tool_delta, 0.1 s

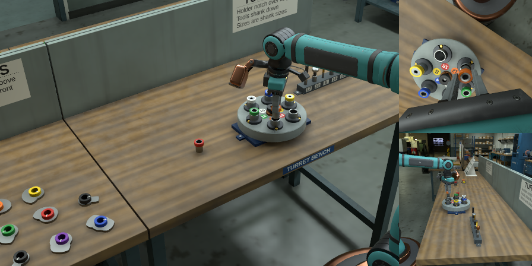R 216 972 1482, 0 100 0, -28 0 -96, 30. Base. Camera 1102, -2 59 81, 100 3 0

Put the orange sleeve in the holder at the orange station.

R500501502500500500490 B500500500
